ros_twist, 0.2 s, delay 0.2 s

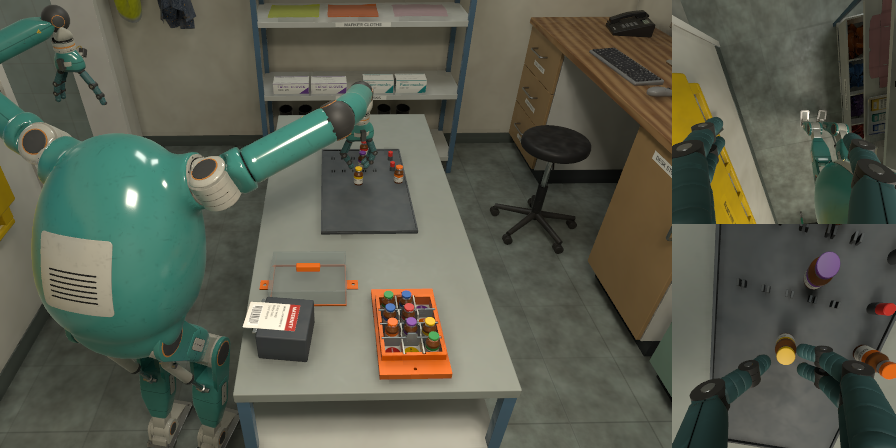R 513 -488 934, 1 1 -100, 50 -87 -1, 28, tips 0 -23 146, 12 22 146, -12 22 146. L 376 355 1126, 0 0 -100, 0 -100 0, 126, tips 0 75 145, 12 -74 147, -12 -74 147. Base. Camera -884 -760 1772, 77 19 -61, 24 -97 0

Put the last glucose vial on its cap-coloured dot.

right_twist: {linear: {x: 0.000, y: 0.000, z: -0.003}, angular: {x: 0.00, y: 0.00, z: 0.00}}
right_gripper: {position: 0.027}
right_thumb: {thumb_x: 0.000, thumb_y: 0.000, thumb_z: 0.000}
right_index: {index_x: 0.000, index_y: 0.000, index_z: 0.000}
right_middle: {middle_x: 0.000, middle_y: 0.000, middle_z: 0.000}
left_twist: {linear: {x: 0.000, y: 0.000, z: 0.000}, angular: {x: 0.00, y: 0.00, z: 0.00}}
left_gripper: {position: 0.126}
left_thumb: {thumb_x: 0.000, thumb_y: 0.000, thumb_z: 0.000}
left_index: {index_x: 0.000, index_y: 0.000, index_z: 0.000}
left_middle: {middle_x: 0.000, middle_y: 0.000, middle_z: 0.000}
cmd_vel: {linear: {x: 0.000, y: 0.000}, angular: {z: 0.00}}
